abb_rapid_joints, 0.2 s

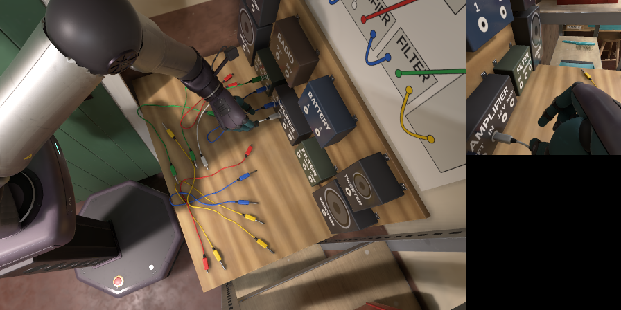R joints -8 60 19 95 87 -64 20, 614 51 160, 64 -6 -77, -9 -100 0, 9, tips 15 30 125, 15 63 125, 6 43 74, -10 41 66, -21 39 59. Torso joints 839. Base. Camera 404 -234 892, 15 27 -95, 92 -38 4
MoveAbsJ [-8.0,59.7,19.4,95.5,87.0,-64.1,20.4], vmax, fine, tool0;
g_MoveTo 8.6;
Set_thumb [15.2,29.6,124.6];
Set_index [15.2,63.3,125.5];
Set_middle [5.9,43.1,73.7];
Set_ring [-9.8,40.7,65.7];
Set_little [-21.1,39.3,59.3];
Set_torso [839.0];
Set_base [0.0,0.0,0.0];

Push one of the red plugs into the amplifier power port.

MoveAbsJ [-4.8,54.3,16.3,109.6,72.3,-57.2,28.1], vmax, fine, tool0;
g_MoveTo 0.0;
Set_thumb [15.2,37.6,122.6];
Set_index [16.2,56.4,123.5];
Set_middle [5.7,43.3,74.0];
Set_ring [-9.8,40.8,65.3];
Set_little [-20.8,39.3,59.3];
